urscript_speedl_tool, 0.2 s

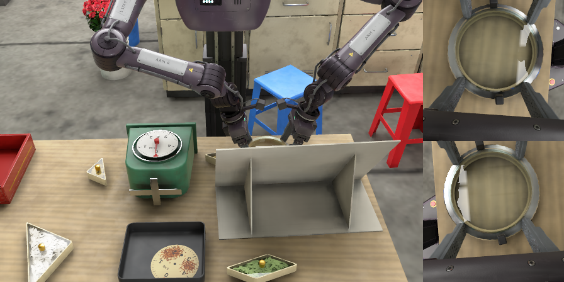R 91 894 1081, 36 93 0, 0 0 -100, 85. L 205 894 1081, -36 93 0, 0 0 100, 85. Base. Camera 921, -2 62 78, 100 3 0

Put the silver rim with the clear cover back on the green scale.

speedl(in_tool([0.000, 0.000, 0.000, 0.00, -0.01, 0.00]), a=5) # right
rq_move(80) # right
speedl(in_tool([0.000, 0.000, 0.000, 0.00, 0.00, 0.00]), a=5) # left
rq_move(59) # left
set_base([0.000, 0.000, 0.00])
